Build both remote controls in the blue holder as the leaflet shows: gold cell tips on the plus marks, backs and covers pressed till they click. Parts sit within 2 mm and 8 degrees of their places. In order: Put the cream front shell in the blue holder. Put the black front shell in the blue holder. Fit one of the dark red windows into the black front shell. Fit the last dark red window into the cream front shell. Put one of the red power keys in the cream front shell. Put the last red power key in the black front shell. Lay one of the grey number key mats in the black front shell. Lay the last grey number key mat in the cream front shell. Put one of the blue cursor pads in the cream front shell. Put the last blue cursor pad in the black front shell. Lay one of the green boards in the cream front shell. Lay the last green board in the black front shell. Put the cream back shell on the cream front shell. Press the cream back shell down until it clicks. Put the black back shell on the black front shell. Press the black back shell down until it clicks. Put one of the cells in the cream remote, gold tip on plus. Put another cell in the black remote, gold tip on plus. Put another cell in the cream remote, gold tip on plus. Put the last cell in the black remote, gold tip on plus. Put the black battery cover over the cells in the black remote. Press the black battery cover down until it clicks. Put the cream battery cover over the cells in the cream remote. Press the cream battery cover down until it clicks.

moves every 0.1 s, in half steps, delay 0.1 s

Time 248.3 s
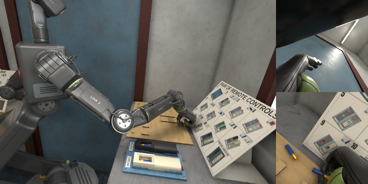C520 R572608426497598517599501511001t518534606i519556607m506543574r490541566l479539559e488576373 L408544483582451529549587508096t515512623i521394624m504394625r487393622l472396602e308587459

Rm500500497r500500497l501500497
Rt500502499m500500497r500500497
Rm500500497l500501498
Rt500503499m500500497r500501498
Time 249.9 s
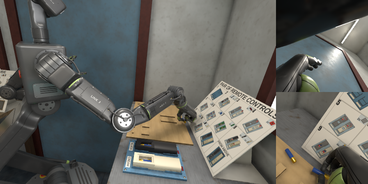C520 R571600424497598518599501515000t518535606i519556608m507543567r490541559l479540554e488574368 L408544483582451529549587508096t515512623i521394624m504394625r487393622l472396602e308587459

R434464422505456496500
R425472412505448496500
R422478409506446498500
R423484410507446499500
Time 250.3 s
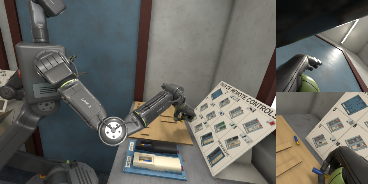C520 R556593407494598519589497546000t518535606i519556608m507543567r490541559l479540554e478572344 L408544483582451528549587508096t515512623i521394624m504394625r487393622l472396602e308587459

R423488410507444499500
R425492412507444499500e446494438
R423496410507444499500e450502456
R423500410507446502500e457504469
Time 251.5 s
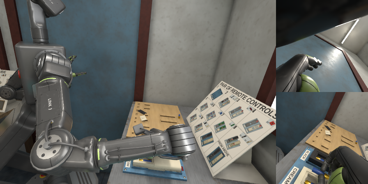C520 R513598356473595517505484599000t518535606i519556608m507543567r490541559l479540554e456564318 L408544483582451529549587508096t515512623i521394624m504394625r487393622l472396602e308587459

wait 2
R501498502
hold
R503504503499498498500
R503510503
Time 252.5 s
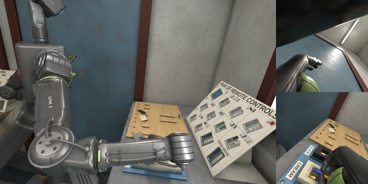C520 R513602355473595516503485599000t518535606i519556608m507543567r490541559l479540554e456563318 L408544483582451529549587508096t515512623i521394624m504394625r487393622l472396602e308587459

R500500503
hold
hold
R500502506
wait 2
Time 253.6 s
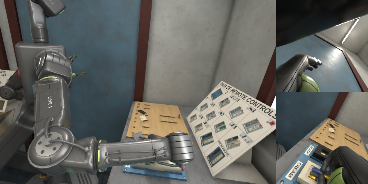C520 R513602356476596516505484599000t518535606i519556608m507543567r490541559l479540554e453565318 L408544483582451529549587508096t515512623i521394624m504394625r487393622l472396602e308587459

R498502501500506494500
hold
hold
Rt500502499i500497499m500501499l500501499
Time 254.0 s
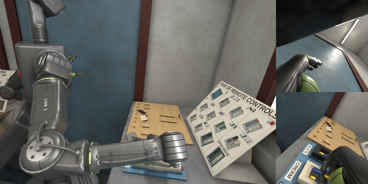C520 R513602356481597517509484598000t517535606i519556608m507543567r490541559l479540554e452566318 L408544483582451529549587508096t515512623i521394624m504394625r487393622l472396602e308587459

Rt500501500i500499500m500500499l500500499
Rt500499500i500501500m500499500l500500501
Rt500496501i500503499m500499501l500499501
Rt500495500i500504499
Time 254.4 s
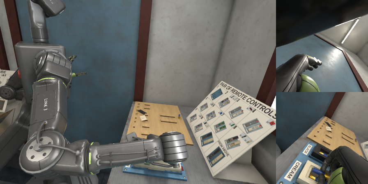C520 R513602356481597517509484598000t517535605i519557608m507543567r490541559l478540554e452566318 L408544483582451529549587508096t515512623i521394624m504394625r487393622l472396602e308587459

hold
Rt500496501
Rt500496502
hold
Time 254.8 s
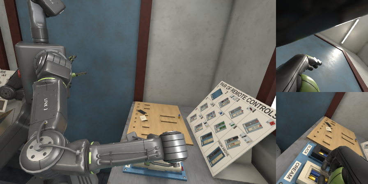C520 R513602356481597517509484598004t517532604i518560607m507543567r490541559l478540554e452566318 L408544483582451529549587508096t515512623i521394624m504394625r487393622l472396602e308587459

R498500501t500496502
R500496500t500496502
R504486502t500496502
R510478502
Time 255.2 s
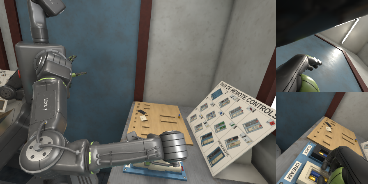C520 R513601355480597517509484598007t517529606i518560607m507543567r490541559l478540554e452566317 L408544483582451529549587508096t515512623i521394624m504394625r487393622l472396602e308587459

R515478502t500502500i499502500m500500502r500500502l501500502
R517484501t500504499m500500504r500498503
R511492501m500500505r500498503
Rm500501504r500499503l500500502
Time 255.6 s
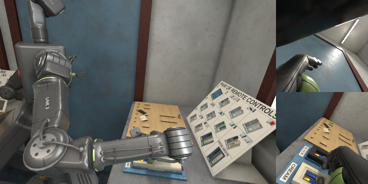C520 R516598355480596517509484598007t517531606i518562607m507543570r490540562l479540556e455564318 L408544483582451529549587508096t515512623i521394624m504394625r487393622l472396602e308587459

Rm500500502
Rm499501502r500500502l500500502
R502496506500502500500t501499500i500501500r500500502
R510476518498510501500l500500501
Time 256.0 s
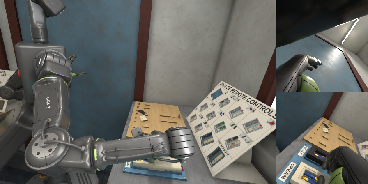C520 R517597355480596518509484598006t517532606i518563607m506544574r490539565l478539559e455564318 L408544483582451529549587508096t515512623i521394624m504394625r487393622l472396602e308587459

R520458535497520500500r500501501
R538458568496538498500
R556472597494556500500l501500501e511492501
R567484612496566501500
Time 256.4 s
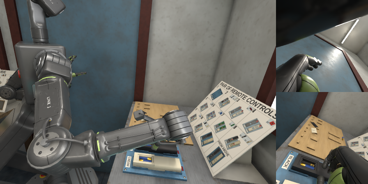C520 R525590369485597519535488593008t518531606i518563607m506544574r490540566l478539559e457562318 L408544483582451529549587508096t515512623i521394624m504394625r487393622l472396602e308587459

R568490613496566501500
R558496599497558500500
R546498582499548498500
R542500575499544498500
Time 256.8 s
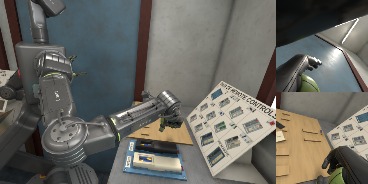C520 R537590390492598520571491570008t518531606i518563607m506544574r490540566l479539560e465554319 L408544483582451529549587508096t515512623i521394624m504394625r487393622l472396602e308587459

R540502566497540500500
R536504556498536501500e542492530
R533504553498532501500e532556549
R533506556498532501500e531582566
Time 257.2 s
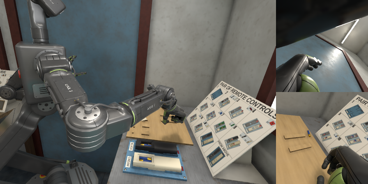C520 R545590402496598520587494549008t518531606i518563607m506544574r490540566l479539560e474553326 L408544483582451529549587508096t515512623i521394624m504394625r487393622l472396602e308587459

R540508566498540501500e538584589
R554512588497554503500
R567516609497564505500
R569518618497566505500
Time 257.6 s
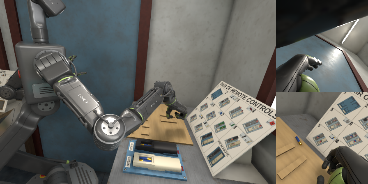C520 R557593420500598519599497513008t518531606i518563607m506544574r490540566l479539560e485569352 L408544483582451529549587508096t515512623i521394624m504394625r487393622l472396602e308587459

R564524612498564504500
R556530597497556503500
R542534572497542503500
R524536543498528501500
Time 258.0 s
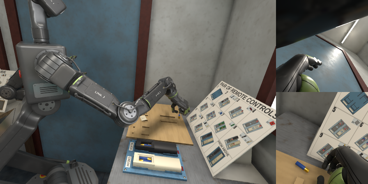C520 R569599441504599517596501473008t518531606i518563607m506544574r490540566l479539560e492569385 L408544483582451529549587508096t515512623i521394624m504394625r487393622l472396602e308587459

R512532519499514498500
hold
hold
R499500498500500500500
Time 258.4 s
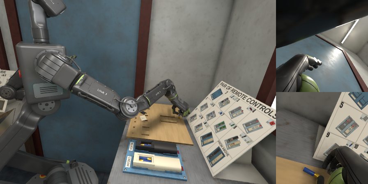C520 R571603443505599516594500467008t518531606i518563607m506544574r490540566l479539560e492569389 L408544483582451529549587508096t515512623i521394624m504394625r487393622l472396602e308587459

hold
R501502507
R504504520
R507508526
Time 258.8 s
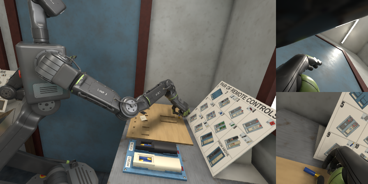C520 R571604445505599516594501467008t518531606i518563607m506544574r490540566l479539560e492569391 L408544483582451529549587508096t515512623i521394624m504394625r487393622l472396602e308587459

R506512524
R505516517
R502514509501502502500
R498512501
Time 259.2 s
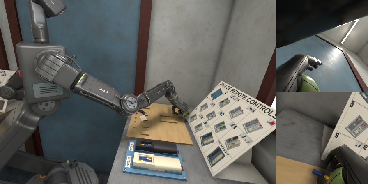C520 R572607449505599516594501467008t518531606i518563607m506544574r490540566l479539560e492568396 L408544483582451529549587508096t515512623i521394624m504394625r487393622l472396602e308587459

R499508498500500500500
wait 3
Rt499499501
hold
R499498498
hold
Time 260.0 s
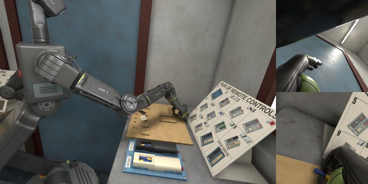C520 R572608449504599516594501467008t518530607i518563607m506544574r490540566l479539560e491568396 L408544483582451529549587508096t515512623i521394624m504394625r487393622l472396602e308587459

R499498498
Rt499500500
R499498498
Rt499505500i500495500
hold
Rt500504500
Rt500502500i501495500
Ri501495500
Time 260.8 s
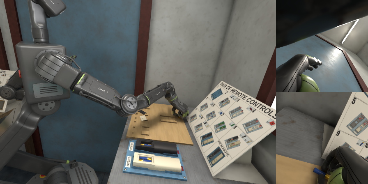C520 R572608448504599516594501467002t518535607i518559608m506544574r490540566l479539560e491568396 L408544483582451529549587508096t515512623i521394624m504394625r487393622l472396602e308587459

Rt500498500i501495500
Rt500499499i500499499
Rt500502498i500499498m500500497r500500497l500500498
hold
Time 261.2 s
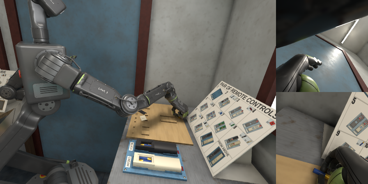C520 R572608448504599516594501467001t517534606i519556608m506544574r490540566l479539560e491569396 L408544483582451529549587508096t515512623i521394624m504394625r487393622l472396602e308587459

Rt500504499i500498500m500500497r500500497l500500497
Ri500497499m500500497r500500497
Rm500500497r500500497l500500498
Rm500500497l500500498
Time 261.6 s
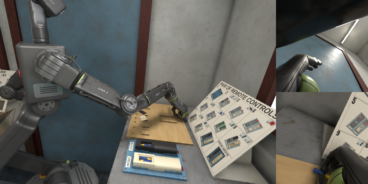C520 R572608448505599516594501467000t517535606i519556608m506544570r490540562l479540556e491569396 L408544483582451529549587508096t515512623i521394624m504394625r487393622l472396602e308587459

R500494500m500500497r500501498l500501498
R500490500
R500484500
R498478501
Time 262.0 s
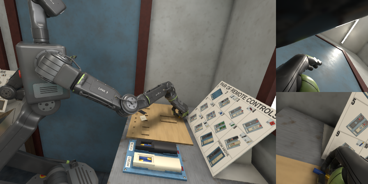C520 R572607448504599516594501467000t517535606i519556608m506544566r490541559l478541554e492568396 L408544483582451529549587508096t515512623i521394624m504394625r487393622l472396602e308587459

R498474501
R499478498
R499488498
hold
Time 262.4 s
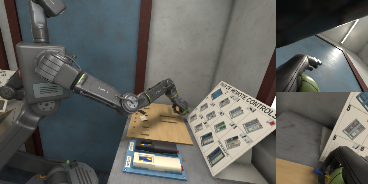C520 R572603448505599516594501467000t517535606i519556608m506544566r490541559l478541554e492567395 L408544483582451529549587508096t515512623i521394624m504394625r487393622l472396602e308587459

hold
hold
R488478486500490497500
R474458467500476497500
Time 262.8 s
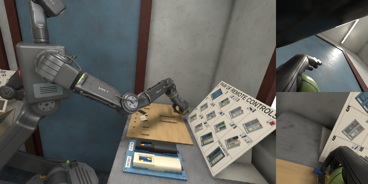C520 R571601448505599516595501469000t517535606i519556608m506544566r490541559l478541554e492568393 L408544483582451529549587508096t515512623i521394624m504394625r487393622l472396602e308587459

R454454439500458497500e496518384
R436462418502442496500
R425472406500434494500
R425478406500432494500
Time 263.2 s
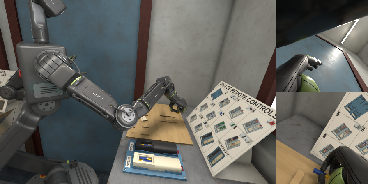C520 R559594432502598518600497507000t517535606i519556608m506544566r490541559l478541554e489571364 L408544483582451528549587508096t515512623i521394624m504394625r487393622l472396602e308587459

R424484407502430496500
R425488409503432497500
R434492422503440497500
R445494434503448497500e454426402
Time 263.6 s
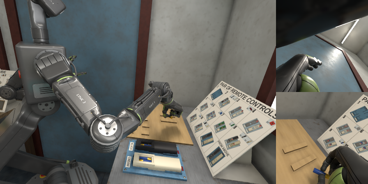C520 R543591412496598519585493553000t517535606i519556608m506544566r490541559l478541554e477562333 L408544483582451528549587508096t515512623i521394624m504394625r487393622l472396602e308587459

R450496440504452499500
R453498440503454500500e455456443
R453500440503454500500e454502466
R450504437504452499500e452530479
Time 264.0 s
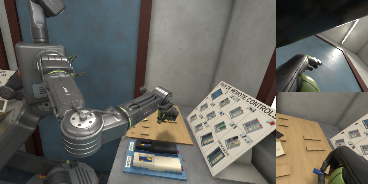C520 R532591399491598519562490578000t517535606i519556608m506544566r490541559l478541554e468553321 L408544483582451529549587508096t515512623i521394624m504394625r487393622l472396602e308587459

R442508426504444499500e450544486
R434514417503438500500e455542492
R436522421504440502500e469528495
R447528434504450502500
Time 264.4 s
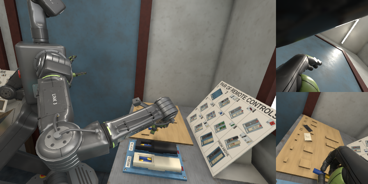C520 R519594382484597518524486596000t517535606i519556608m506544566r490541559l478541554e458562318 L408544483582451529549587508096t515512623i521394624m504394625r487393622l472396602e308587459

R468532461501468502500
R485534483500484503500
R496522495
hold
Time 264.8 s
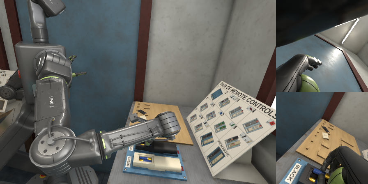C520 R514600376481597517509485598000t517535606i519556608m506544566r490541559l478541554e456564318 L408544483582451529549587508096t515512623i521394624m504394625r487393622l472396602e308587459

hold
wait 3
R503500503
hold
hold
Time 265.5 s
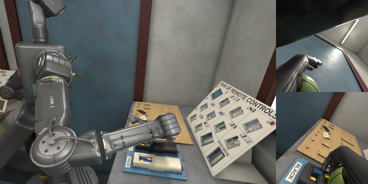C520 R515601376481597517509485598000t517535606i519556608m506544566r490541559l478541554e456564318 L408544483582451529549587508096t515512623i521394624m504394625r487393622l472396602e308587459

R500498503
hold
R500498503500500503500
R501502504500498516500t501502499i501496498l500500499
R504504505503498527500
R503504503502498520500
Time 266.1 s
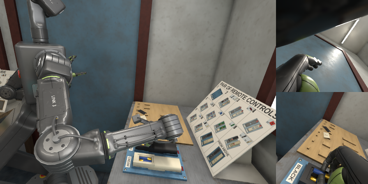C520 R514601377470594517510485598000t518535606i519556608m506544566r490541559l478541554e460562320 L408544483582451529549587508096t515512623i521394624m504394625r487393622l472396602e308587459

R501504502
R498504501
R500504503
hold
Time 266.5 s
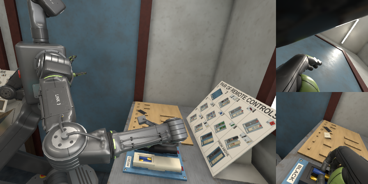C520 R514602377468593517510485598000t518535606i519556608m506544566r490541559l478541553e461562320 L408544483582451529549587508096t515512623i521394624m504394625r487393622l472396602e308587459

hold
Rt500502500i500498499
Rt500501500i500499500
Rt500499500i500501500
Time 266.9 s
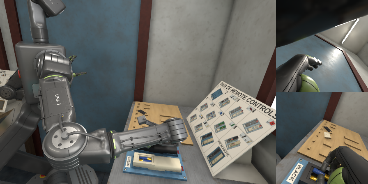C520 R514602377468593517510485598000t518534607i519555608m506544566r490541559l478541553e462562320 L408544483582451529549587508096t515512623i521394624m504394625r487393622l472396602e308587459

Rt500496501i500503500
Rt500495500i500505499
Ri500504500
hold
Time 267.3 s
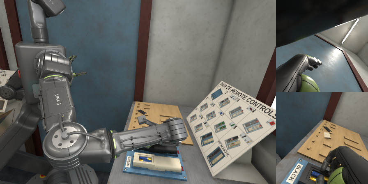C520 R514602377468593517510485598005t519532606i519560607m506544566r490541559l478541553e462562320 L408544483582451529549587508096t515512623i521394624m504394625r487393622l472396602e308587459

Rt499497501
Rt499497501
R498498501t499496501
R500494500
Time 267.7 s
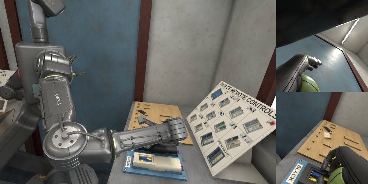C520 R514602377468593517510485598007t518530606i519560608m506544566r490541559l478541553e462561320 L408544483582451529549587508096t515512623i521394624m504394625r487393622l472396602e308587459

R503484500
R508478503t500501501i499502500m500500501r500500501l500500501
R514482504t500503500m500500504r500500502l500500502
R517488501t500503500m500500506r500500504
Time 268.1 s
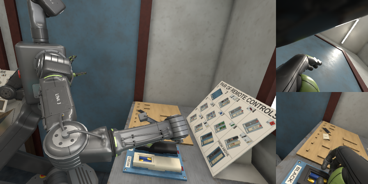C520 R516599376468593517510485598008t518529607i518562608m506544568r490541560l478541554e463560320 L408544483582451529549587508096t515512623i521394624m504394625r487393622l472396602e308587459

R514492501m500500505l500500502
Rt500501500m500499503
Rm500500502r500500502l500500502
Rm500500502
Rr500500502l500500502
Rr500499502l501499502
